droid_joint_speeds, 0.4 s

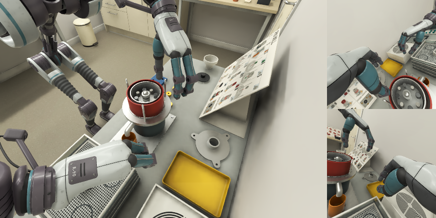R joints -39 115 69 83 153 -41 -52, 856 -357 180, 15 46 -88, 69 58 43, 15, tips 21 40 153, 30 76 154, 6 75 154. L joints 147 23 -101 93 78 -50 55, 827 -144 253, 7 -17 -98, -88 45 -15, 90, tips 21 -2 153, 34 -112 154, 9 -113 154. Torso joints 285. Base. Camera 978 -442 540, -31 55 -77, 86 50 1

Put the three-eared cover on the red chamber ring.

[0.00, 0.00, 0.00, 0.00, 0.00, 0.00, 0.00, 0.88, 0.000, 0.000, 0.000, 0.000, 0.000, 0.000, 0.000, 0.000, 0.000, -0.14, -0.29, -0.09, -0.67, 0.14, -0.10, -0.28, 0.45, 0.000, -0.018, 0.000, -0.001, 0.021, -0.001, 0.000, 0.022, 0.000, 0.001, 0.000, 0.000, 0.000]
